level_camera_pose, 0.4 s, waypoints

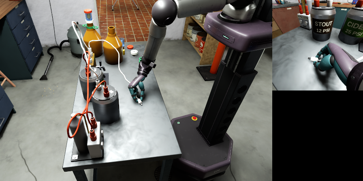R 18 708 745, 22 81 -55, -92 -2 -39, 5, tips 15 33 124, 16 60 125, 7 45 63, -10 43 56, -22 42 51. Base. Camera 726, 0 65 76, 100 0 0
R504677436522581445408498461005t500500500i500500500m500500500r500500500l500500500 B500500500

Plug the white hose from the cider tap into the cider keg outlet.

R500662439501585447415473455000t502515496i502485495r500501499
